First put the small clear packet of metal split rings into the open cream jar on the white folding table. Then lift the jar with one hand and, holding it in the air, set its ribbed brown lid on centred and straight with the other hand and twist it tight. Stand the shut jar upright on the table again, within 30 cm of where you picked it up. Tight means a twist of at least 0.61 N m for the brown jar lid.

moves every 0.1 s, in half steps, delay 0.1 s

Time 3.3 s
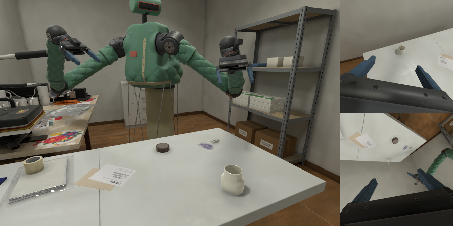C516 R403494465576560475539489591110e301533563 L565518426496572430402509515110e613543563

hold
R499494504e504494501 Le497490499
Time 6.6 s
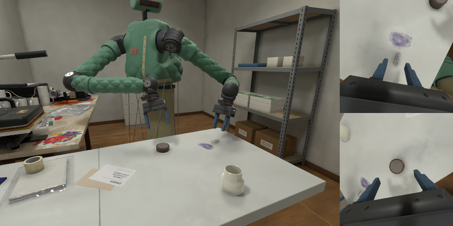C516 R484575455518591463403523509089e354521515 L562585468470592476438500579046e616530602

L499496503500500500497
L499496503500500500500
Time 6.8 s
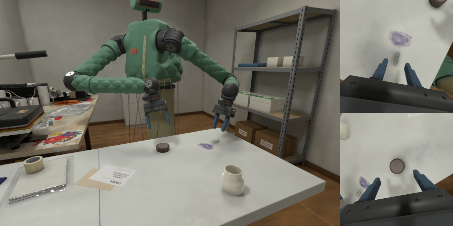C516 R484575455518591463403523509089e354521515 L562585468470592476439500579043e616530602

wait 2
L501498502
hold
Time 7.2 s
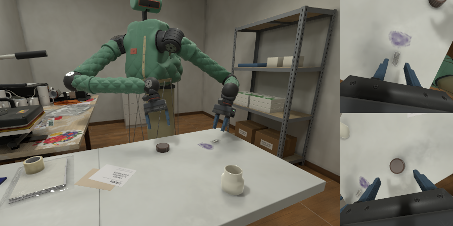C516 R484575455518591463403523509089e355521515 L562585468470592476439500579043e616530602

L499496503
hold
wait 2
